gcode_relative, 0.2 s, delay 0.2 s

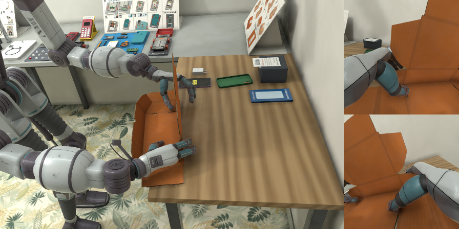R 625 -219 768, 26 82 -51, 95 -12 29, 85, tips 40 6 151, 31 111 155, 6 111 154. L 636 19 788, 30 -64 -70, -95 -19 -24, 68, tips 22 -14 153, 30 -102 154, 6 -102 155. Base. Camera 747 -985 1531, -12 77 -62, 99 6 -11

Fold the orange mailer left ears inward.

T1 G91 G1 X0.0 Y0.0 Z0.0 A0.0 B0.0 C0.0 S98.1
T1 M100 (index) -0.9 0.6 -1.1
T2 G91 G1 X7.4 Y-4.5 Z-4.0 A-0.1 B0.1 C-1.9 S67.7
M100 (base) -0.1 0.1 0.0
